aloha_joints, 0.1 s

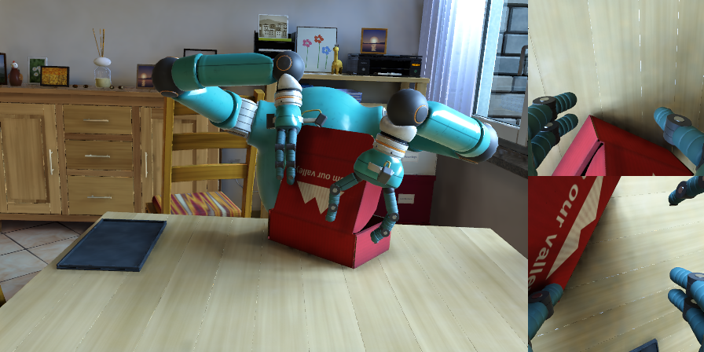R joints 139 57 -77 106 -85 87 -99, 526 -39 174, 33 8 -94, 94 0 33, 103, tips 0 -61 146, 12 59 147, -12 59 147. L joints 115 54 -56 74 -83 90 -44, 636 102 114, 7 -33 -94, -2 -94 33, 74, tips 0 46 145, 12 -45 146, -12 -45 146. Torso joints 310. Base. Camera 1553 61 422, -96 -14 -24, -15 99 3
[1.999, 0.940, -0.972, 1.285, -1.442, 1.579, -0.764, 0.59, 0.000, 0.046, 0.145, 0.012, -0.045, 0.146, -0.012, -0.045, 0.146, 2.427, 0.989, -1.342, 1.855, -1.482, 1.515, -1.731, 0.82, 0.000, -0.061, 0.146, 0.012, 0.059, 0.147, -0.012, 0.059, 0.147, 0.310, 0.000, 0.000, 0.000]

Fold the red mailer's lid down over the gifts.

[1.971, 1.021, -0.983, 1.327, -1.399, 1.563, -0.811, 0.59, 0.000, 0.046, 0.145, 0.012, -0.045, 0.146, -0.012, -0.045, 0.146, 2.372, 1.112, -1.315, 1.903, -1.441, 1.473, -1.637, 0.83, 0.000, -0.061, 0.146, 0.012, 0.060, 0.147, -0.012, 0.060, 0.147, 0.310, 0.000, 0.000, 0.000]
